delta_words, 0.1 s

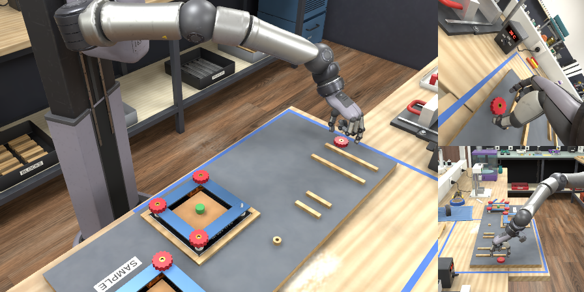R 309 611 832, 0 100 0, 72 0 -70, 38, tips 13 5 104, 12 73 105, 5 37 62, -9 34 55. Camera 660, 0 61 79, 100 0 0

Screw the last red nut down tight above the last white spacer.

R down 1 tipaway 0 open 1t499500500i500500500m500500500r500500500
